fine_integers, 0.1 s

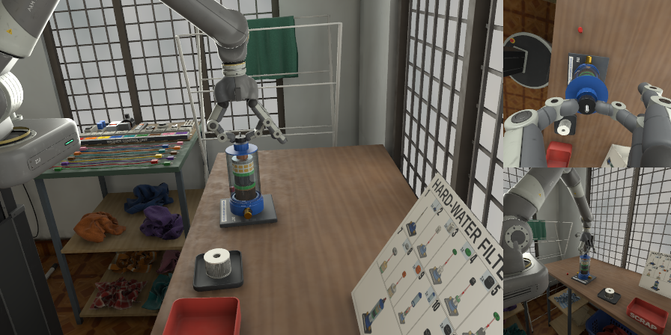R 574 236 1062, 0 0 -100, 95 31 0, 24, tips 0 -26 157, 30 97 176, 0 22 160, -30 107 171. Base. Camera 844 -839 1437, -21 90 -38, 98 19 -8
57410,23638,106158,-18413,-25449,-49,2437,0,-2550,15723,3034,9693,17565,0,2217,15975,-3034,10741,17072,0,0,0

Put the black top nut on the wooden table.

57407,23635,106138,-11961,-29037,-43,988,0,-1966,15496,3034,9587,17615,0,1172,15526,-3034,10769,17055,2,1,1
